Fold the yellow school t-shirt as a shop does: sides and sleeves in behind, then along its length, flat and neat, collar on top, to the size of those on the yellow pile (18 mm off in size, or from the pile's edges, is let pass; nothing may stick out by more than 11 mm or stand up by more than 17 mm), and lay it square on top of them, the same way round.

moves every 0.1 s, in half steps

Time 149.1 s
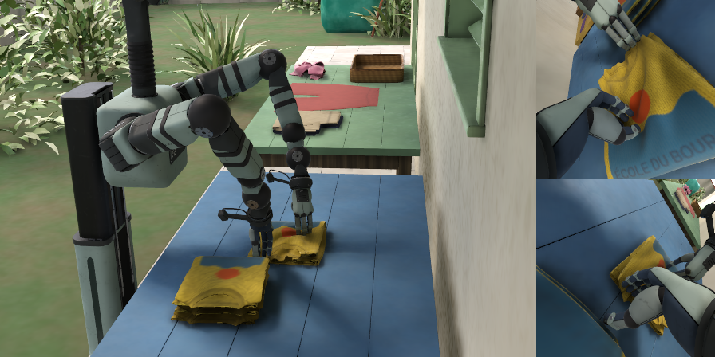C520 R490705662496598480515521597053t513507605i518572605m503572605r490572602e468597610 L517708705499599514490486598016t513475604i517447605m503446605r489451602e501602764

R505472506
R510474507
R519474512
R528472519
R536474524
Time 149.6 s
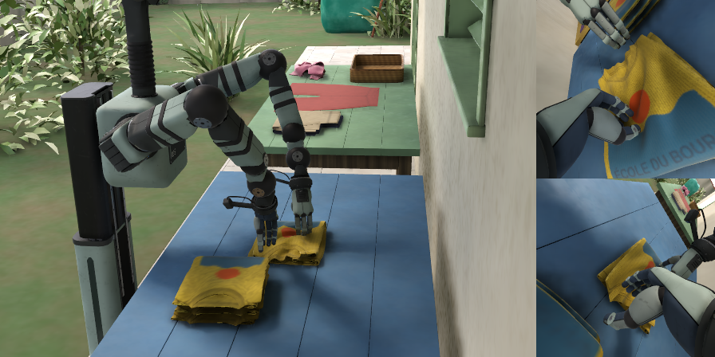C520 R494698664496598479515521597053t513507605i517572605m503572605r490572602e467593612 L517709705499599514490486598016t513475604i517448605m503446605r489451602e501602764

R542476526
R545482523
R548488519
R550496514
R551500510501500498500
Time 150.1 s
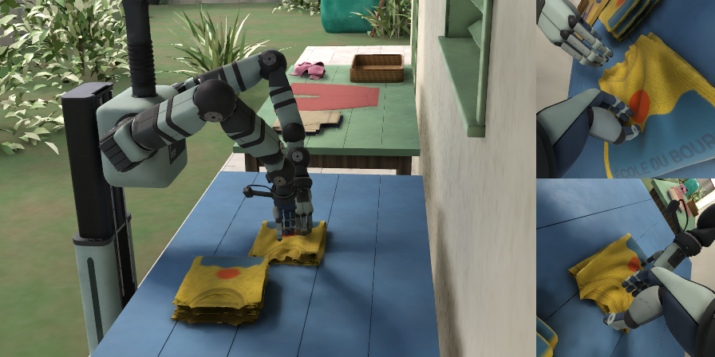C520 R507694669496598479515521597053t513507605i517572605m503572605r490572602e472592619 L517709705499599514490486598016t513475604i517447605m503446605r489451602e501602764

R555506507
R553510504
R547514504
R537514503
R525516500
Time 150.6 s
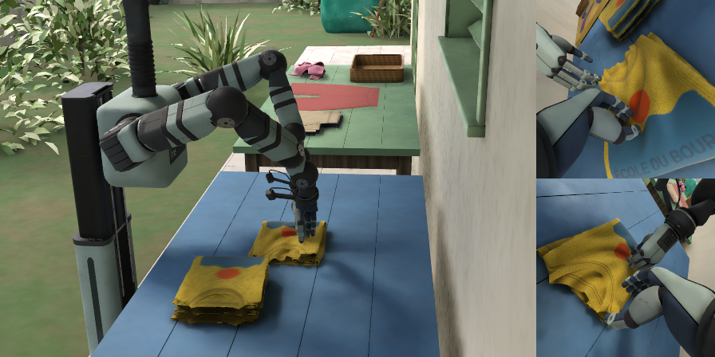C520 R520697671496598480515521597053t513507605i517572605m503572605r490572602e477598625 L517709705499599514490486598016t513475604i517447605m503446605r489451602e501602764

R513520498
R505524497
R503526497
R501524496
R499520496
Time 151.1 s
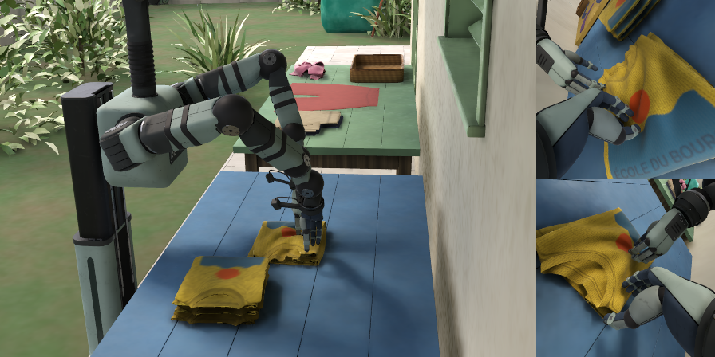C520 R522704670497598480515521597053t513507605i517572605m503572605r490572602e480603626 L517709705499599514490486598016t513475604i517447605m503446605r489451602e501602764

R497512495
R497504495
R498502493
R497502491
R496500486e497506489
